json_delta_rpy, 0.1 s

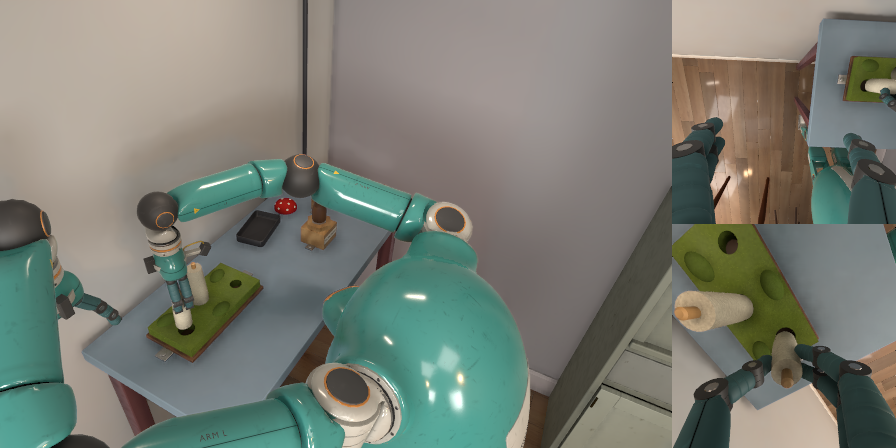R 492 98 131, 1 -1 -100, -88 48 -1, 21, tips 0 -19 145, 12 19 146, -12 20 146. L 432 349 280, 1 0 -100, 0 -100 0, 126, tips 0 75 145, 12 -74 147, -12 -74 147. Base. Camera -100 548 865, 36 -71 -61, -88 -48 5

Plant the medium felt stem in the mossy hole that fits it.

{"right": {"position": {"x": -0.1, "y": 0.0, "z": -1.9}, "rotation": {"roll": 0.3, "pitch": 0.4, "yaw": 0.0}, "grip": 0.05}}
